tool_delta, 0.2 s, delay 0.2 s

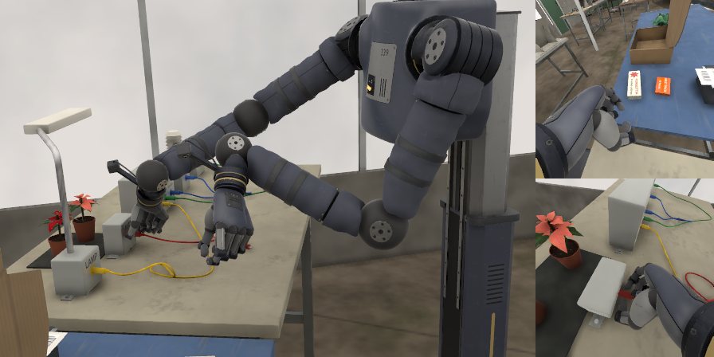R -357 542 1459, -45 89 -4, 19 14 97, 13, tips 17 27 106, 17 67 108, 7 43 73, -10 40 64, -22 39 57. L -129 436 1036, -40 90 -15, -36 0 93, 13, tips 17 -28 106, 17 -67 108, 7 -44 74, -10 -40 66, -21 -40 59. Base. Camera 571, -1 27 96, 100 4 0

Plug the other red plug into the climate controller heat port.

R482499472500500498500t500499500i500500500m499501501r500500503l501500502 L500500500500500500499t500500500i500499500m500500500r500500500l499500499 B500500500
